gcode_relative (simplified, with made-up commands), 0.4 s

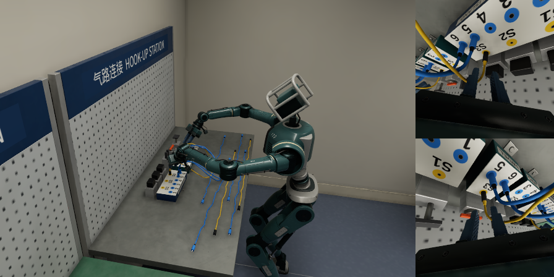R 674 -167 127, 44 43 -78, -75 66 -6, 24. L 673 136 130, 45 -44 -78, 73 68 4, 24. Base. Camera 183 1665 1101, 17 -88 -44, -98 -20 3

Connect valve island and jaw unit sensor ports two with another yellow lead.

T1 G91 G1 X-34.8 Y-17.6 Z42.0 A-13.0 B6.0 C4.8 S24.3
T2 G91 G1 X-41.2 Y39.5 Z39.6 A13.4 B6.3 C-5.4 S23.8
